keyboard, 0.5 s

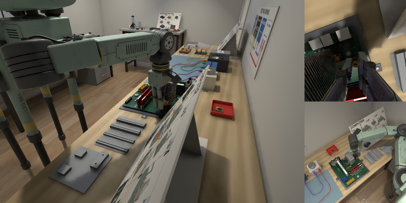R 34 352 587, 2 100 4, -66 4 -75, 10. Base. Camera 410, 0 51 86, 100 -1 0

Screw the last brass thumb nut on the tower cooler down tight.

> r1 z14
